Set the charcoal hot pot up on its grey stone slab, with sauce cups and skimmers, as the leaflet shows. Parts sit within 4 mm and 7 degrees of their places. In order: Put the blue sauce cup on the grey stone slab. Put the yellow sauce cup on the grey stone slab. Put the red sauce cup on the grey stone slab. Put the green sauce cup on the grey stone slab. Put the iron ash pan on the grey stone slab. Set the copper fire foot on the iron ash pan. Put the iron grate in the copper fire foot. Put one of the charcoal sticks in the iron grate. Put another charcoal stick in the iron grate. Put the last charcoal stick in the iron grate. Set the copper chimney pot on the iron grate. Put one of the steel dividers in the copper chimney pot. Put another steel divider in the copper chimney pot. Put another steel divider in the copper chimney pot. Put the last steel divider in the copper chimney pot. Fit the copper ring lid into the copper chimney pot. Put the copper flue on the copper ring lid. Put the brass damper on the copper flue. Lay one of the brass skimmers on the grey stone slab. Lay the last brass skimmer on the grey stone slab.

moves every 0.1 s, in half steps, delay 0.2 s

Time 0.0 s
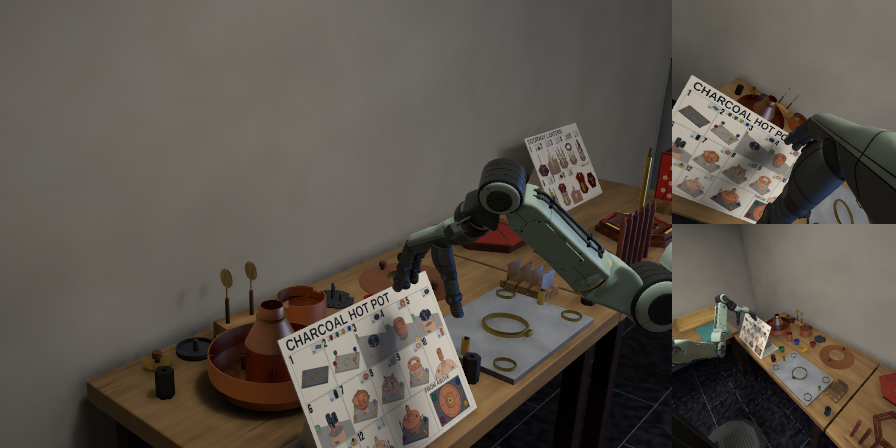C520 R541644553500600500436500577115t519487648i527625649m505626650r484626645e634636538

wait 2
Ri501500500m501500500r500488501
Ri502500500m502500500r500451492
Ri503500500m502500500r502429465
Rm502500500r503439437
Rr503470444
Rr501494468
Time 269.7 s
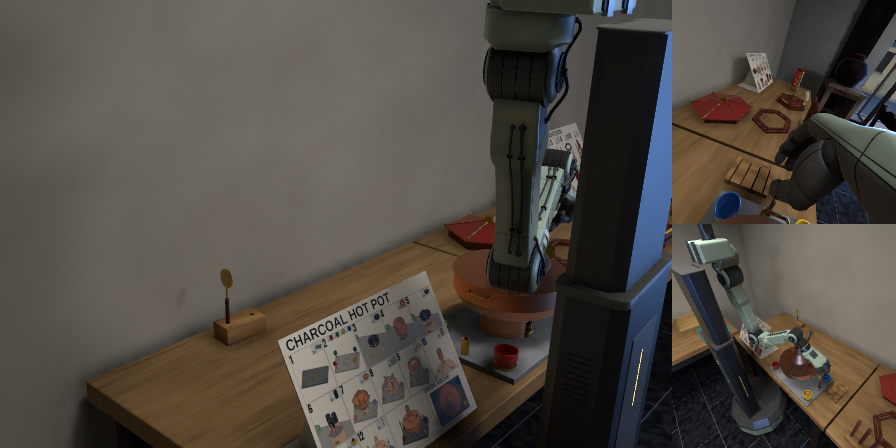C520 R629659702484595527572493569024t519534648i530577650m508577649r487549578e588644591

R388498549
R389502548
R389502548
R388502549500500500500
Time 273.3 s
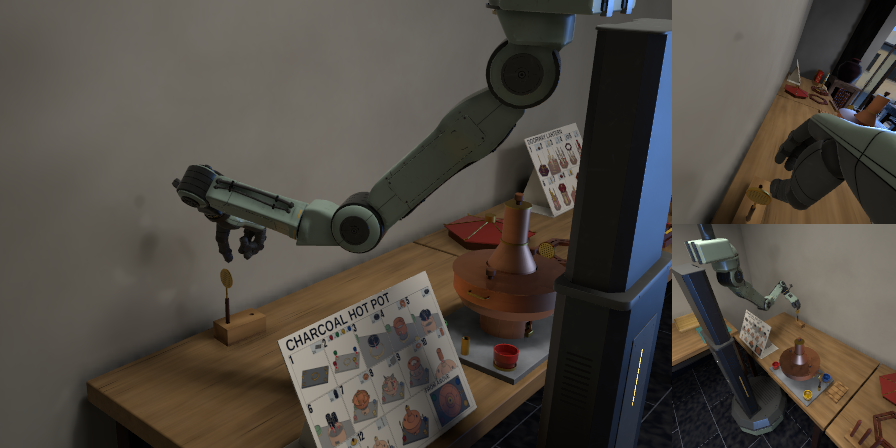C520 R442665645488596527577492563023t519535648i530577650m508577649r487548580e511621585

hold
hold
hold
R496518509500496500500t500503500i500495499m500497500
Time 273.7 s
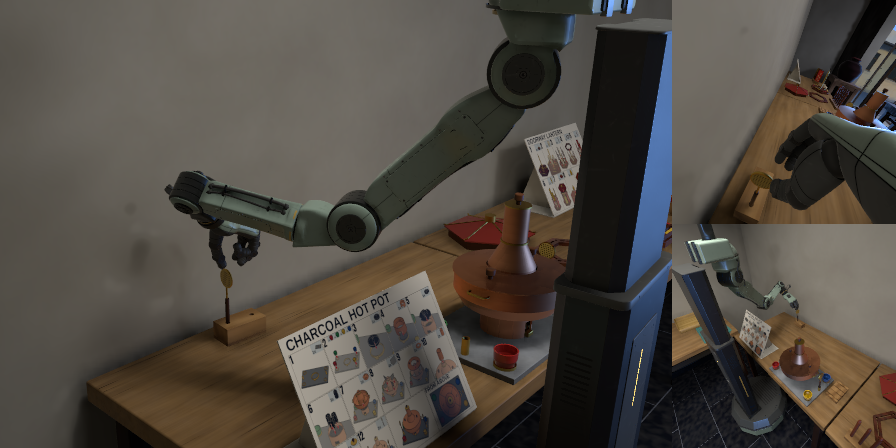C520 R441666644488596526577493563023t519535648i530577650m508577649r487548580e510620584

R491538517500492500500t500504500i500494499m500496500
R488544519498492501500t500504500m500496500
R488538516498492501500t500504500i500496500m500496500
R491528512t500503500i500497500m500496500
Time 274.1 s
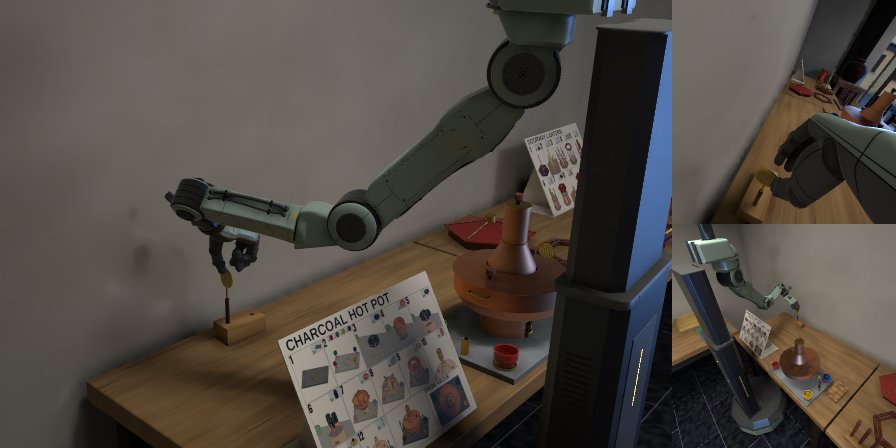C520 R439672647487596525574493567015t520538648i530572649m508574649r487548580e509619585

R495518507t500503500i500497500m500496500
R498508504t500504500i500496500m500496500
Rm500496500
Rt500504500i500496500m500496500
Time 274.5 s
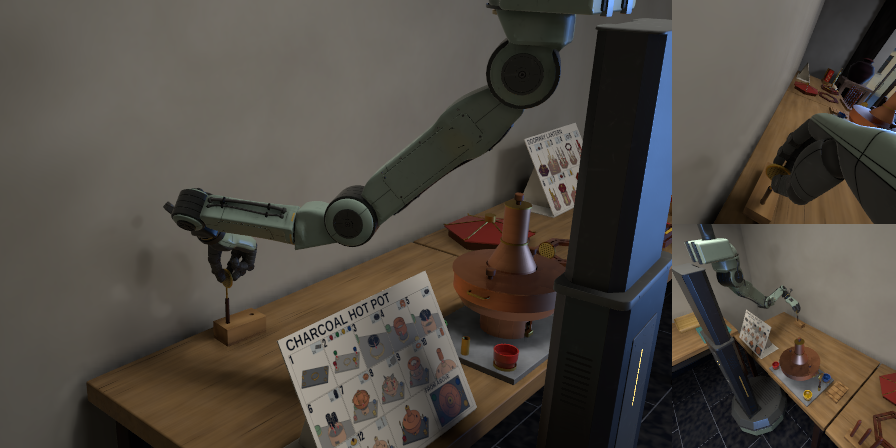C520 R438677649486596524573493568008t520542648i530568650m508569650r487548580e508618586

Rt500504500i500496500m500496500
Rt500504500i500496500m500496500
Rt500503499i500499499m500499499
Rt501510496i499497498m500497497r500500497
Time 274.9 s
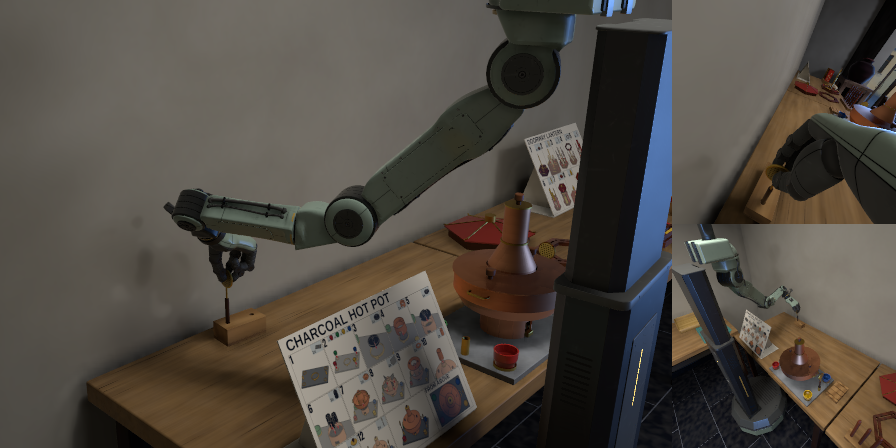C520 R438677649486596524573493568001t520545649i531565650m508565650r487548580e508618586

Rt502517493i498494497m499494496r500500496
Rt502518493i498492497m499492496
Rt501516494r500500496
Ri498491497
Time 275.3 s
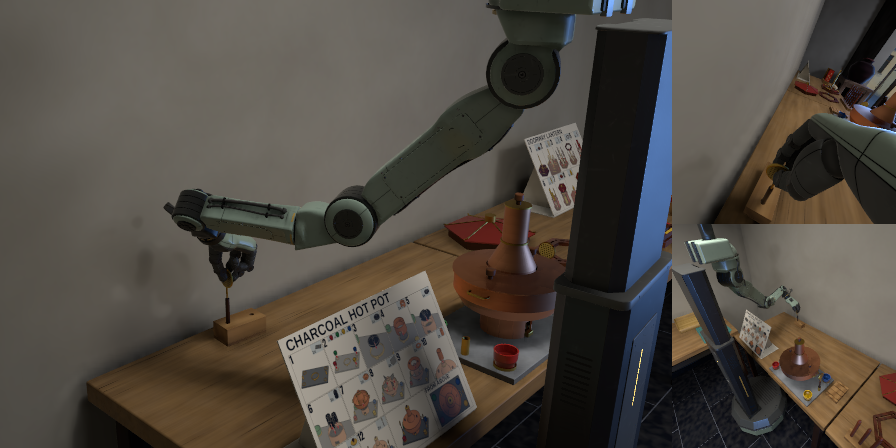C520 R438677649486596524573493568000t520547648i530565649m508565649r487548576e508618586

Rr500500497
Rr500501497
R500496500
R500482500r500501497
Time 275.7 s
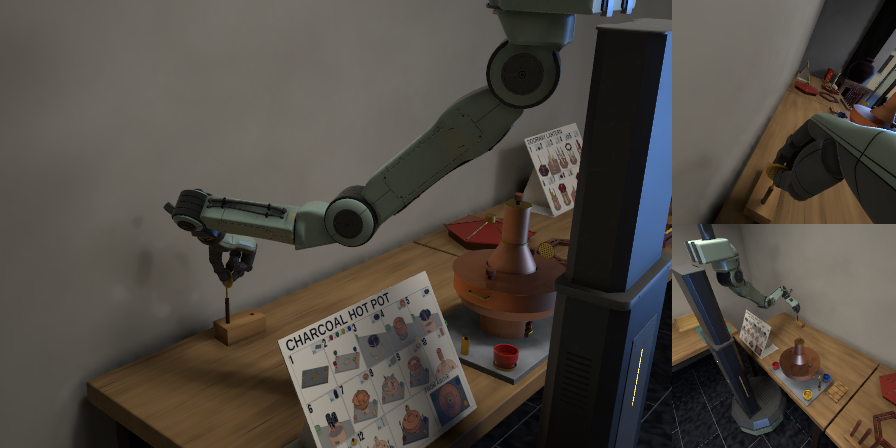C520 R437677649486596524573493568000t520547648i530565650m508565649r487549572e508618586

R500464500
R500446500r500501497
R500438500
R500442500
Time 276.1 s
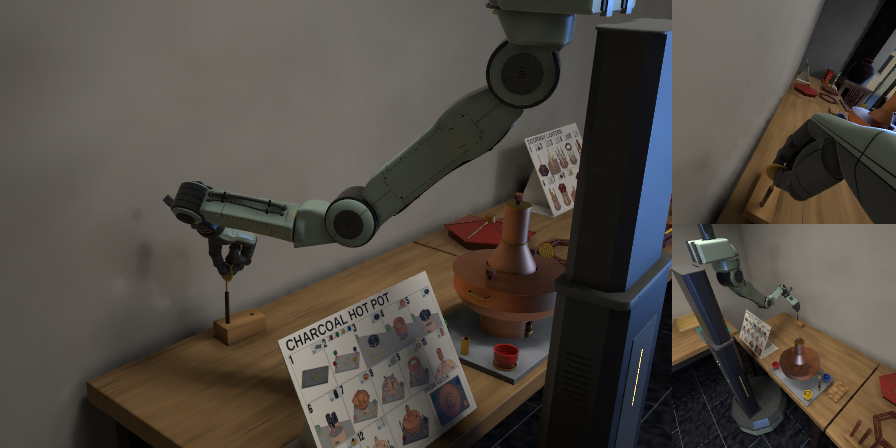C520 R437670649486596524573493568000t520547648i530565650m508565649r487550569e509619586

R500452500r500502499
R500464500
R500472500
R500484500
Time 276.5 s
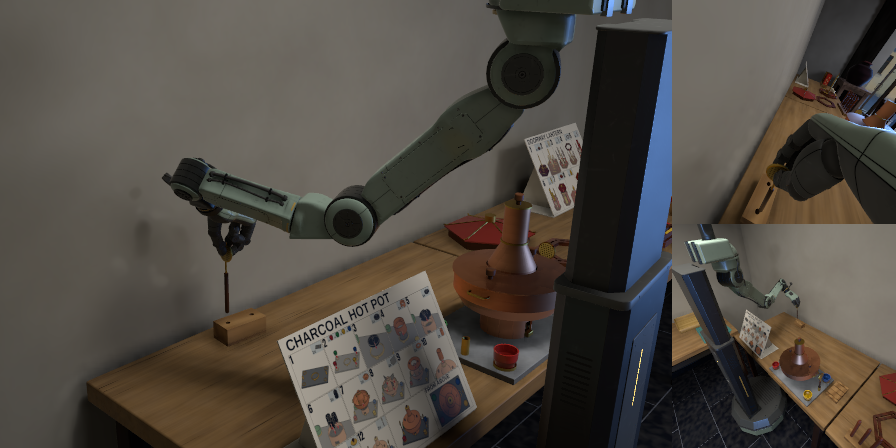C520 R437659649486596524573494568000t520547648i530565650m508565649r487552567e508618586

hold
hold
hold
hold
B498500499
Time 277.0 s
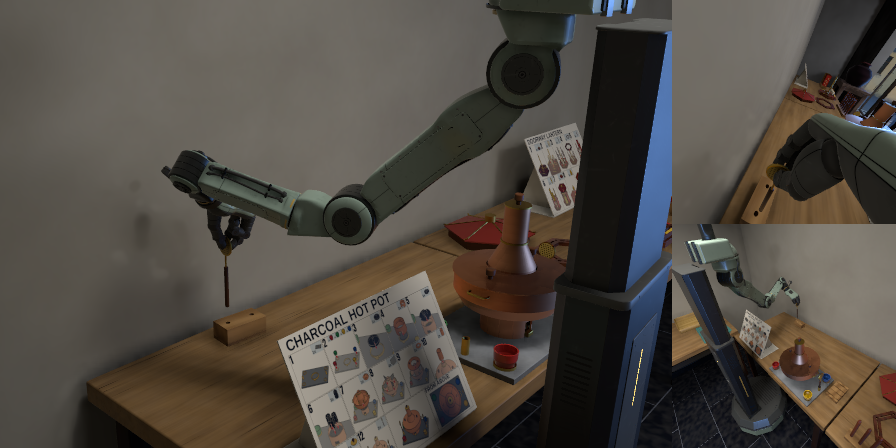C520 R437657649486596524573493568000t520547648i530565650m508565649r487552567e508618586

B491500497
B479500494
B468500491
B459500489
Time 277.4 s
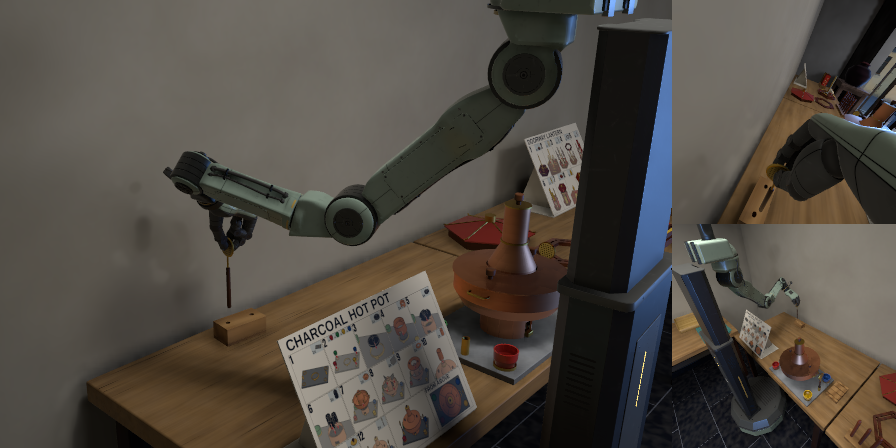C520 R441658648487596524573493568000t520547648i530565650m508565649r487552567e511618585

B452501486
B447501484
B444501484
B443501485
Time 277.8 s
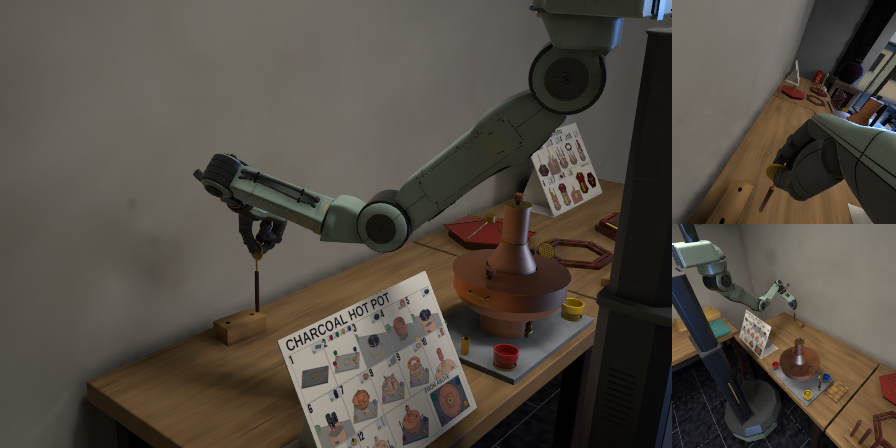C520 R462657641487596525576493564000t520547648i530565650m508565649r487552567e529618575

B445501484
B450501486
B457500488
B465500491
